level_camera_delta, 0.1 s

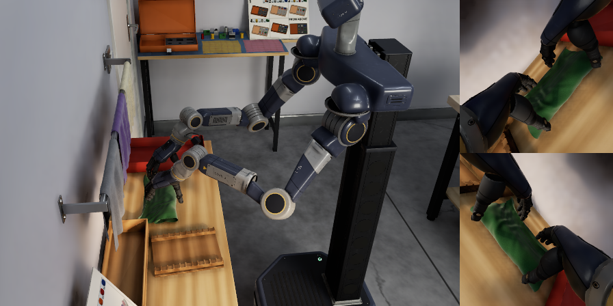R -221 999 1388, 0 100 -6, -88 -3 -48, 90, tips 15 -6 124, 21 99 125, 4 99 126, -13 99 122, -28 100 105. L -207 999 1267, -2 100 6, 96 3 -27, 90, tips 15 6 125, 21 -99 125, 4 -99 126, -13 -100 122, -28 -99 105. Base. Camera 1057, 1 54 84, 100 -1 0

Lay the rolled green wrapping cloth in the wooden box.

R500517500500500500499t500501500i500500500m500500500r500500500l500500500 L500516500500500500499t500499500i500500500m500500500r500500500l500500500
